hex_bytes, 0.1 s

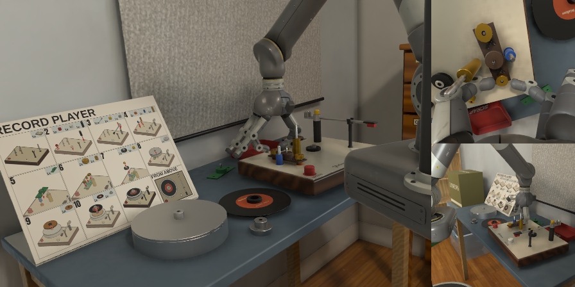R 140 314 1130, -4 100 -1, -95 -4 -31, 29, tips 0 -27 158, 30 125 157, 0 25 160, -30 123 159. Base. Camera 390, -2 24 97, 100 9 0

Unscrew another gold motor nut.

800800800800800800DDD800800800800800800800800800800800800800800800
